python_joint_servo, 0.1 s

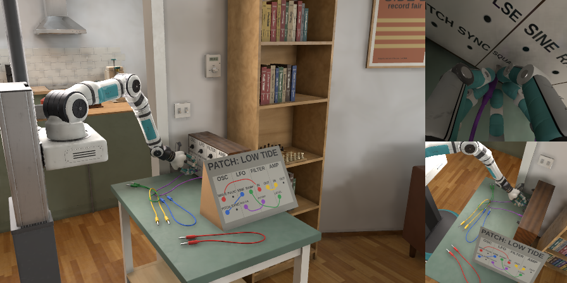R joints -37 78 76 56 -37 81, 721 343 72, 82 -1 -57, -18 -95 -25, 17, tips 0 -16 147, 15 -5 147, 10 13 147, -10 15 147, -17 -6 147. Torso joints 795. Base. Camera -113 -1311 735, 48 83 -27, 86 -50 -1
arm.servo_j([-0.646, 1.353, 1.329, 0.977, -0.648, 1.420])
arm.gripper.move(0.017)
arm.move_thumb(0.000, -0.016, 0.147)
arm.move_index(0.015, -0.005, 0.147)
arm.move_middle(0.010, 0.013, 0.147)
arm.move_ring(-0.010, 0.015, 0.147)
arm.move_little(-0.017, -0.006, 0.147)
torso.move(0.795)
base.move(0.000, 0.000, 0.000)

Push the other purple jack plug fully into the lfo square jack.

arm.servo_j([-0.643, 1.358, 1.317, 0.977, -0.648, 1.416])
arm.move_middle(0.010, 0.013, 0.146)
arm.move_ring(-0.012, -0.012, 0.133)
arm.move_little(-0.002, 0.017, 0.133)
